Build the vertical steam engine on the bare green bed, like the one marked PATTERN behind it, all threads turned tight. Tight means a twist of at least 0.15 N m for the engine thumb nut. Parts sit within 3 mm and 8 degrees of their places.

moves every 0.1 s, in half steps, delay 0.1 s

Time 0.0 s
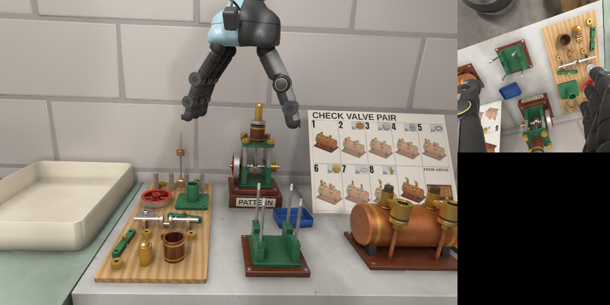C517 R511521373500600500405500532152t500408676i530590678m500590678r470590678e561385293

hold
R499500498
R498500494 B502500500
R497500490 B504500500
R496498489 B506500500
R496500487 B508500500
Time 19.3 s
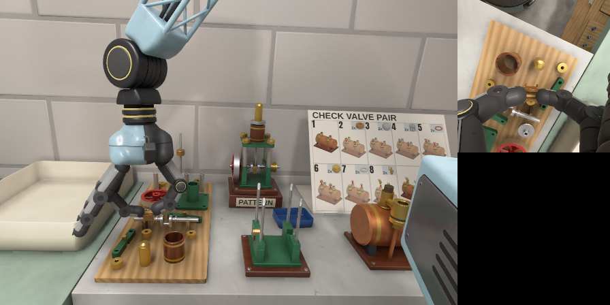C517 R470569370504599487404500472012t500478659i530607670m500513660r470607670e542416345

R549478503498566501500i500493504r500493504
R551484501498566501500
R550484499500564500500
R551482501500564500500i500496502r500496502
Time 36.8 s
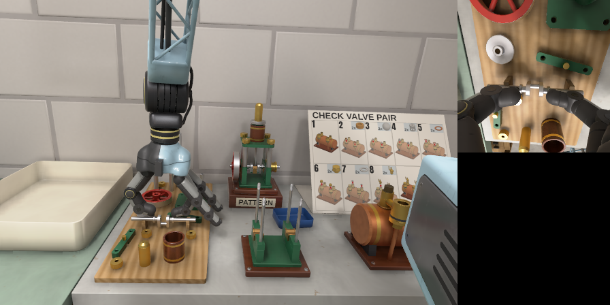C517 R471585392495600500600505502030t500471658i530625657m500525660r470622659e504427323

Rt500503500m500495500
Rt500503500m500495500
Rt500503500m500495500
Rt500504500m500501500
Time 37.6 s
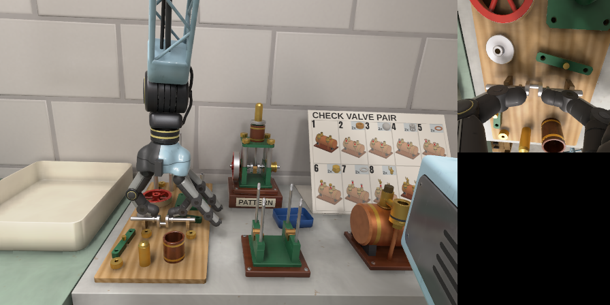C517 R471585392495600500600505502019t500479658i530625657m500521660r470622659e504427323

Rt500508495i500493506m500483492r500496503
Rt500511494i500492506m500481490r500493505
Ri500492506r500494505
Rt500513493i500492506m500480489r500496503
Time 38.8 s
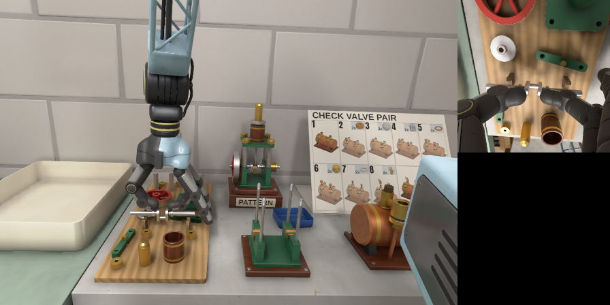C517 R471576392495600500600505502018t500478659i530598675m500519660r470603673e506420319

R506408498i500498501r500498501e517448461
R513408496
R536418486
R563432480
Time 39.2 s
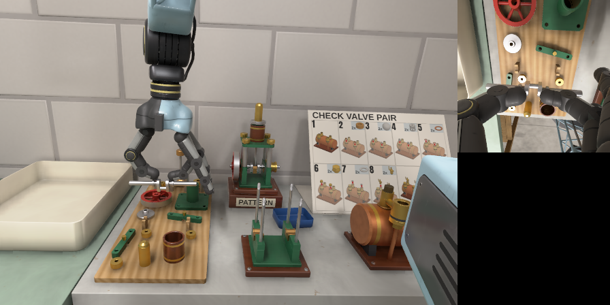C517 R472557391495600500600505502018t500478659i530595676m500519660r470601674e512408311

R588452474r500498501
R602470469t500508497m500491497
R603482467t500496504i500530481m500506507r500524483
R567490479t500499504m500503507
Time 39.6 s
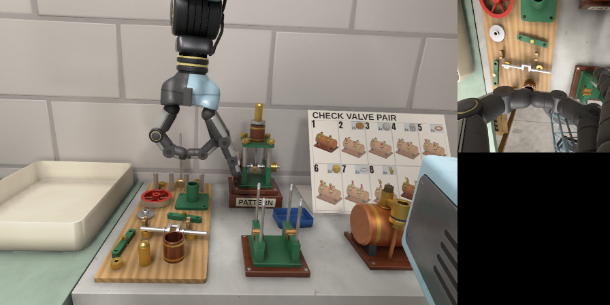C517 R491548385495600501600505502000t500486655i530596676m500505654r470601674e524396307

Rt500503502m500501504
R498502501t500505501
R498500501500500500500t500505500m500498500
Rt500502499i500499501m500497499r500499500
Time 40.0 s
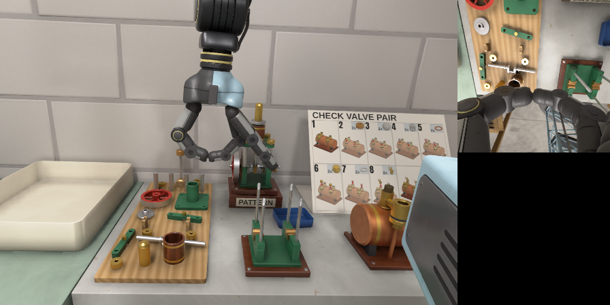C517 R496548384495600500600505502000t500488658i530624658m500508660r470624658e525394307

R504498499i500496503m500496498r500497502
R501518502491490499500t500492507i500497503m500505506
R504542507480476498500t500465521i500500499m500539521r500501499
R509564514472462497500t500431520i500503497m500569520r500503498
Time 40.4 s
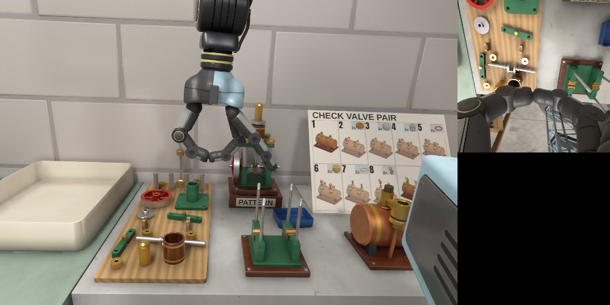C517 R497549383495600496600505507004t500484662i530621660m500511665r470621659e525398312

R509576514467456496500t500434510m500570508
R507576508472464497500t500454499i500503498r500501499
R504572505482478497500t500478495m500520495
R503562501491490499500t500489496r500501499
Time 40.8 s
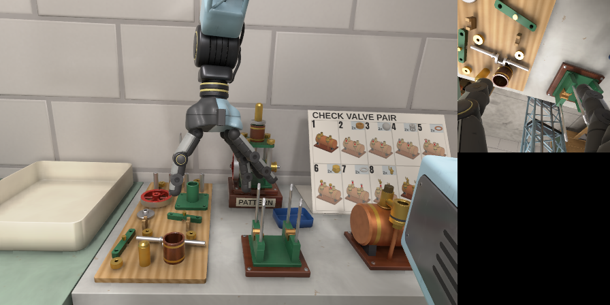C517 R498565385502597475595506532148t500415679i530625656m500586680r470623658e522413329

R502554499r500503497
R502548499r500505496
R500544500
R500530500r500502498
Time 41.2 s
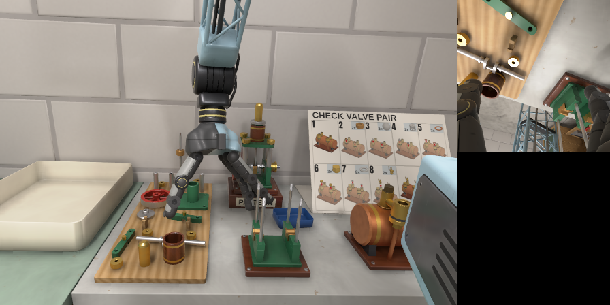C517 R499576385503596473594506535152t500408676i530625657m500590678r470624658e520421334

hold
R502500499
hold
R500500500
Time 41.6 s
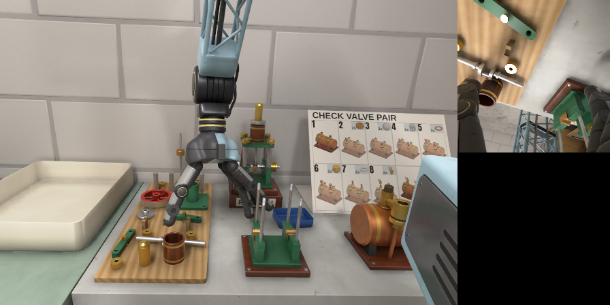C517 R499579385503596473594506534152t500407676i530625657m500590678r470625657e519422334

R500510500
R501522497
R501528497
R501524497
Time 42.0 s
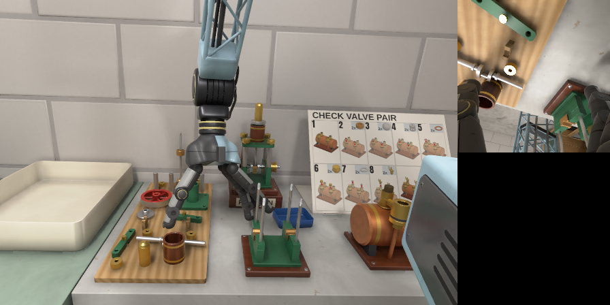C517 R499582385503596473594506534152t500407676i530625657m500590678r470625657e519424336

R502516499
R500512500
R500508500
hold
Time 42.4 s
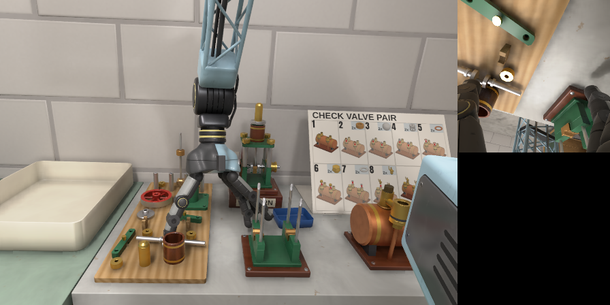C517 R499585385503596473594506534152t500407676i530625657m500590678r470625657e518426337

hold
hold
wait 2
R502502499
R504504499
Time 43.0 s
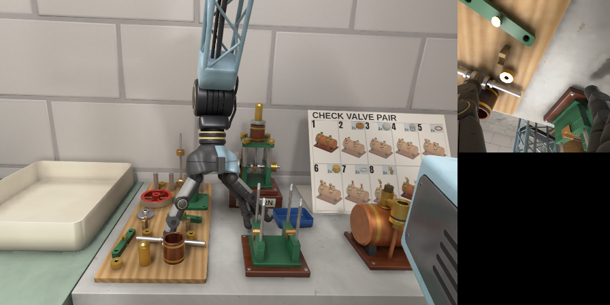C517 R499586385503596473594506534152t500407676i530625657m500590678r470625657e518426337

R510504499
R514502498
R516502499
R515502500
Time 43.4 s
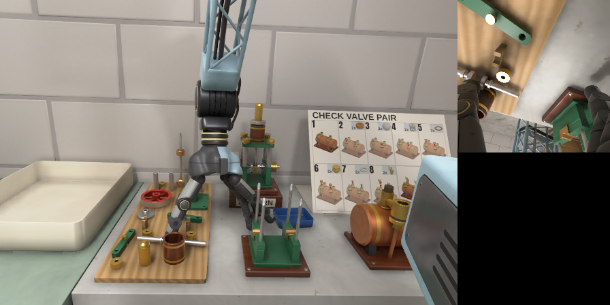C517 R501586385503596473594507534152t500406675i530625657m500590678r470625657e519426338

R515502500t500502501
R510502499
hold
R502500499t500504502
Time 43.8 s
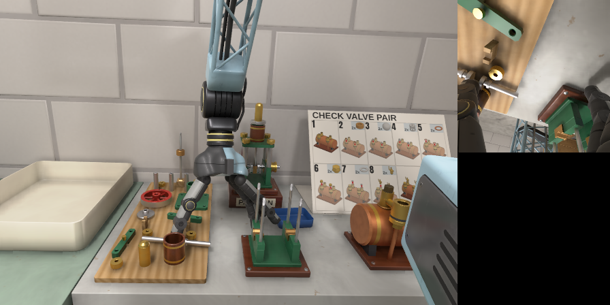C517 R503586385502596473594507534152t500405675i530625657m500590678r470625657e520425338

hold
R500500500500500500500t500504502
R500500500t500504502
R502498499
R502498499501498497500
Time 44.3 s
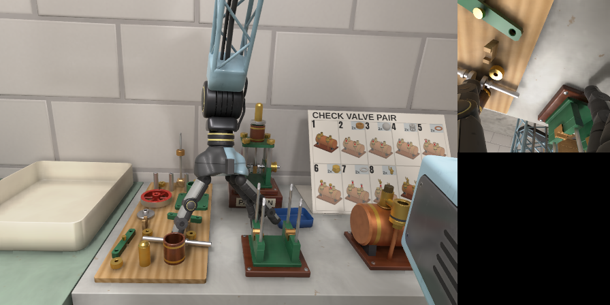C517 R503586385502596473594508534152t500407676i530625657m500590678r470625657e521425338

Rt500503501
hold
R502498499
R502474499
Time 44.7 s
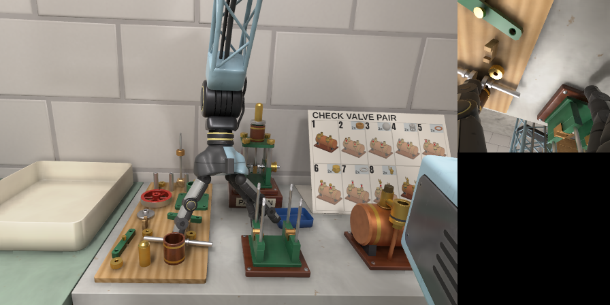C517 R503586385503596473593507535152t500408676i530625657m500590678r470625657e520425338

R501442497
R499416498t500499500
R500408500t500498499
R496408499499504498500
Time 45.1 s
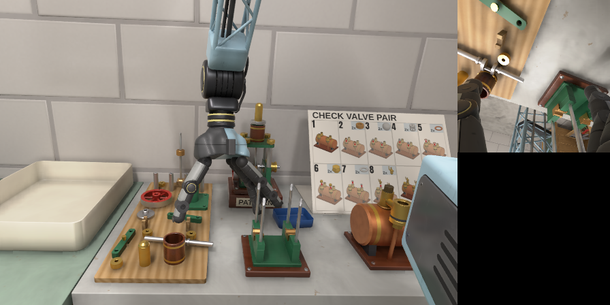C517 R503571385503596474593507535152t500408676i530625657m500590678r470625657e523415332

R488408495497508499500
R459422484494522496500
R427444475491540492500
R408482469489550491500
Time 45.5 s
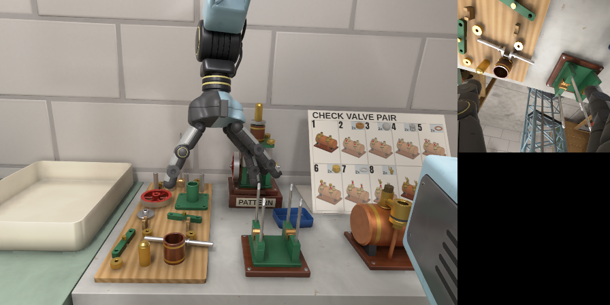C517 R495555382501596471598504519152t500408676i530625657m500590678r470625657e523407324

R409512471489550491500
R439546480492536494500
R472576492
R496592499
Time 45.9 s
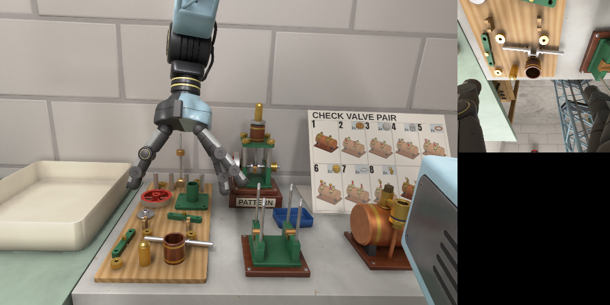C517 R482563377498594466600500493152t500408676i530625657m500590678r470625657e515416325

R503594501
R500580500e478550524
R500564500
R500538500
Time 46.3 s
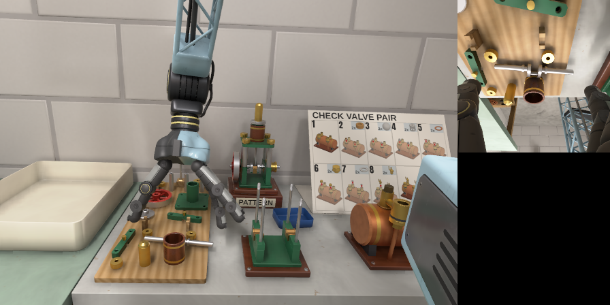C517 R482580377498594465600500494152t500408676i530625657m500590678r470625657e511426330

hold
R502500499
hold
hold
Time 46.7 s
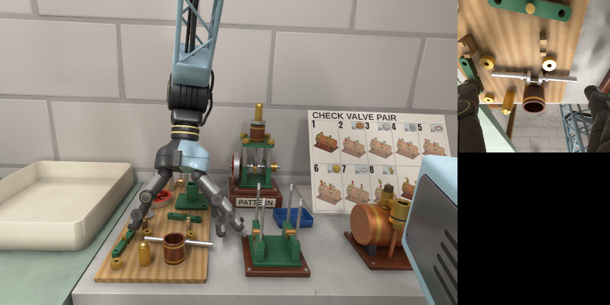C517 R482582377497594466600500494152t500408676i530625657m500590678r470625657e510428331

R502508499500502500500
R506518498500506500500
R506524498
R504522499500504500500
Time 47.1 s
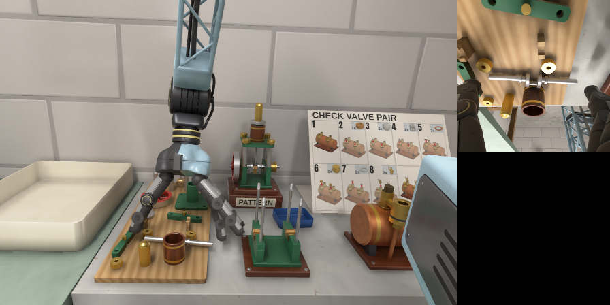C517 R483585377497594466600500491152t500408676i530625657m500590678r470625657e510429332

R502520499
R502518499
R500512500
hold
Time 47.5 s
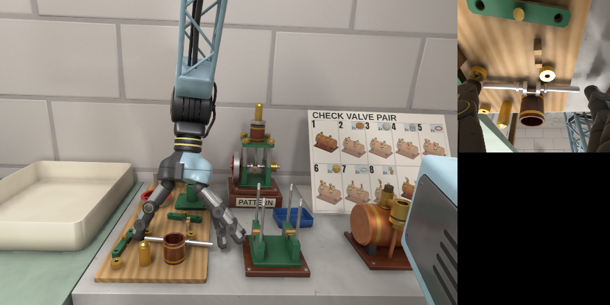C517 R483588377496594466600500490152t500408676i530625657m500590678r470625657e510432333

hold
Rt500503500m500497500
Rt500505500m500495500
Rt500505500m500495500
Rt500504500m500496500
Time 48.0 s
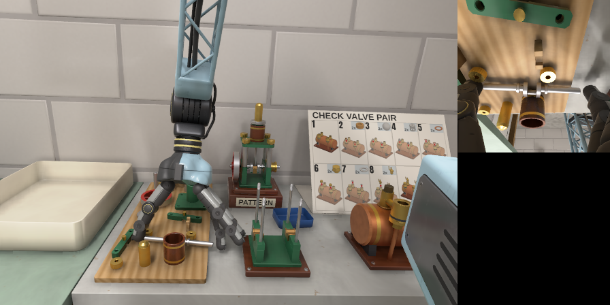C517 R483588377496594466600500490151t500411676i530625657m500586678r470625657e510432333

Rt500499500m500496500
Rm500496500
Rt500501501m500498501
Rt500509502i500497502m500490503r500496504
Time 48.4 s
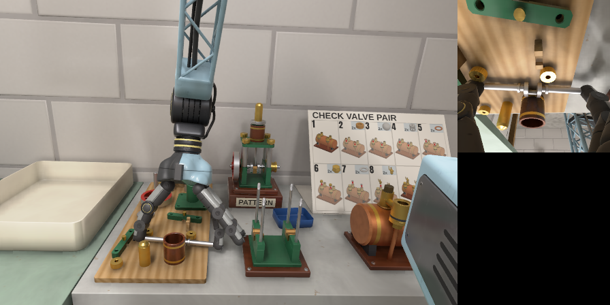C517 R483588377496594466600500490147t500411676i530625657m500581678r470625657e510432333

Rt500515504i500493506m500481504r500493506
Rt500515504i500493506m500477504r500493506
Rt500515504i500492506m500476504r500492506
Rt500515503i500492506r500492506
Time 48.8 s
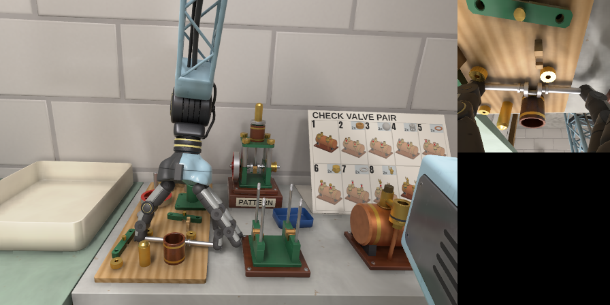C517 R483588377496594466600500490142t500414677i530618662m500580679r470618663e510432333

Ri500492506r500492506
Ri500492505r500492505
Ri500492505r500492505
R502498499i500493504r500493504
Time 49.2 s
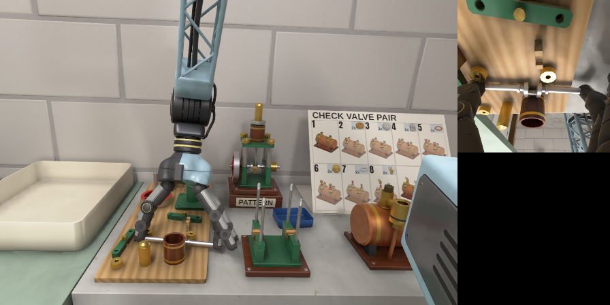C517 R483588377496594466600500490142t500415676i530608670m500580679r470608670e510432333

R500490500i500493504r500493504e497490497
R500476500e497476499
R500460500i500495502r500496502e499460498
R502448499e501450497
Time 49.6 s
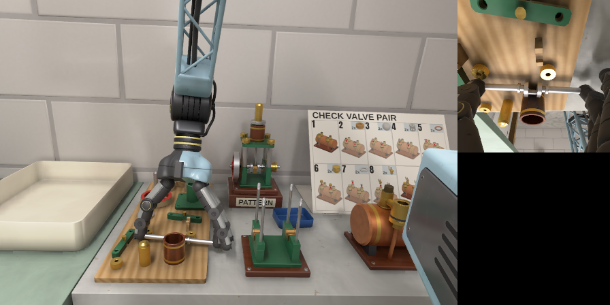C517 R483585377496594466600500490142t500415676i530600674m500580679r470600674e509427333

R502440499i500497501r500497501e503444495
R500446500i500496501r500497501e503448497
R500454500e502456499
R501458502r500497501e500458500
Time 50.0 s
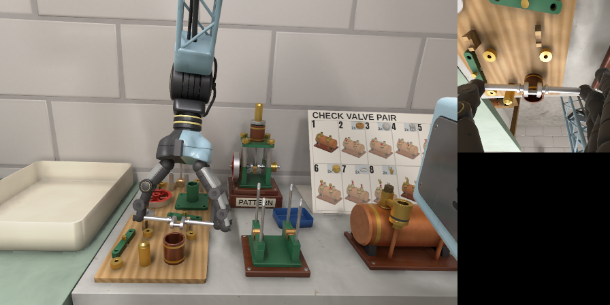C517 R483573377496594466600500490142t500415676i530594676m500580679r470596676e510417333

R500454500e500456500
R502456499e500456500
R502458499e500458500
R500460500e500458500
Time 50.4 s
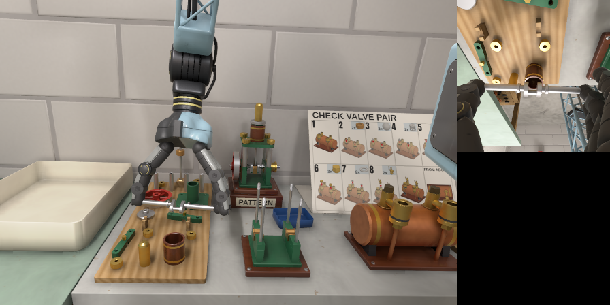C517 R483565377496594466600500490142t500415676i530594676m500580679r470594676e510408333

R500456500e500456500
R502460499e499458503
R502470499e497468503
Re499484503
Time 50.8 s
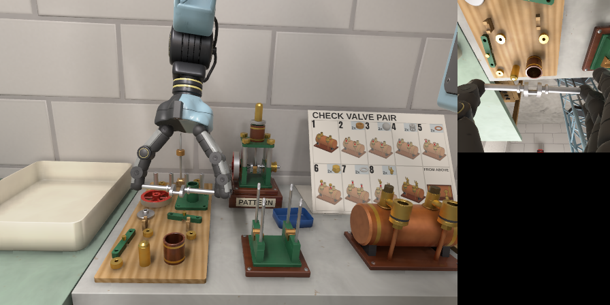C517 R483557377496594466600500490142t500415676i530594676m500580679r470594676e509400333

hold
hold
R500496500
hold
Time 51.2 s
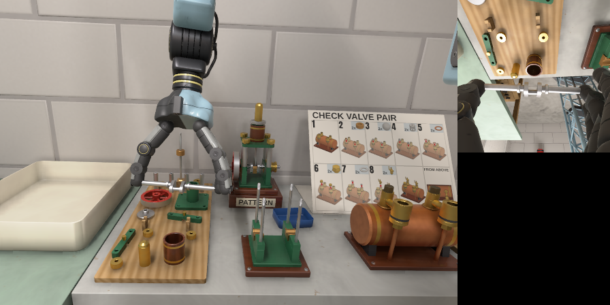C517 R483556377496594466600500490142t500415676i530594676m500580679r470594676e509399333

R502494499502500499500
R513474496512500498500
R529450493525498498500
R548452487539496496500
